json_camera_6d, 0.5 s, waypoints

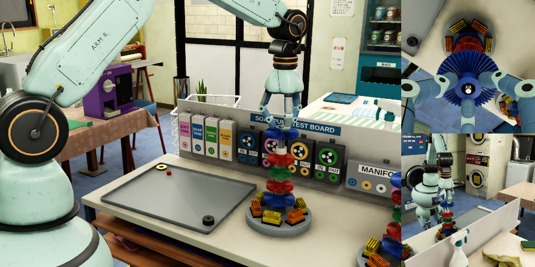R 209 -20 1059, 2 95 32, 90 12 -41, 29, tips 0 -22 146, 20 11 145, -19 11 146. Base. Camera 1359, -2 -95 -33
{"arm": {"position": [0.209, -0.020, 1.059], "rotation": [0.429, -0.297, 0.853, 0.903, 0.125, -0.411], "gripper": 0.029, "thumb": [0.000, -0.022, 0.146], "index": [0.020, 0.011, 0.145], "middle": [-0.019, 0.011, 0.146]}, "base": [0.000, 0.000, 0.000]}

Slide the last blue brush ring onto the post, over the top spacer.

{"arm": {"position": [0.209, 0.003, 1.066], "rotation": [0.429, -0.297, 0.853, 0.903, 0.125, -0.411], "gripper": 0.014, "thumb": [0.000, -0.018, 0.144], "index": [0.014, 0.009, 0.143], "middle": [-0.014, 0.008, 0.143]}, "base": [0.000, 0.000, 0.000]}
